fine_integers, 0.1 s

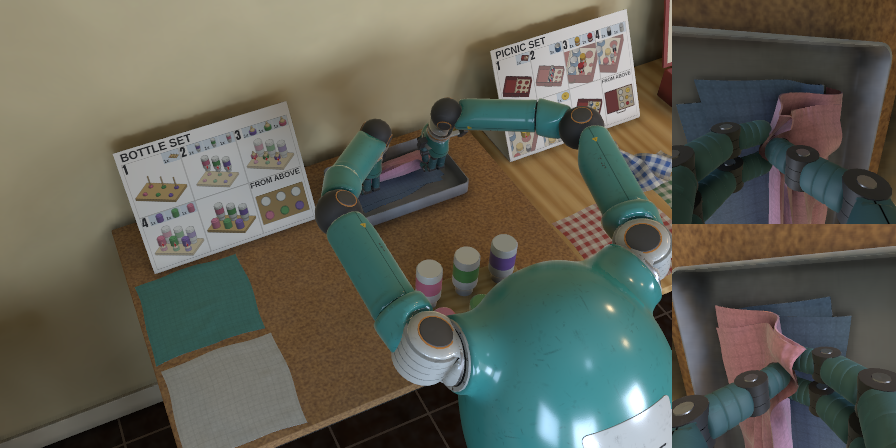R 705 -129 55, 37 -2 -93, -93 4 -38, 0, tips 0 -5 141, 12 7 144, -12 5 145. L 719 48 56, 38 -2 -93, 92 -5 38, 0, tips 0 -3 141, 12 -16 145, -12 -15 145. Base. Camera -557 646 1405, 63 -26 -73, -43 -90 -6
70530,-12937,5482,-19699,20620,-4080,0,0,-464,14079,1151,675,14408,-1151,510,14531,71890,4754,5591,20622,19491,3894,0,0,-333,14107,1152,-1601,14464,-1151,-1486,14478,0,0,0

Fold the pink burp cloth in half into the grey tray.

69687,-12986,4641,-19847,20769,-3832,0,0,1640,12767,1152,-1116,13477,-1151,-1732,13260,70906,4860,4713,20800,19653,3617,0,0,-2489,12471,1152,443,13580,-1151,612,13535,-2,13,0
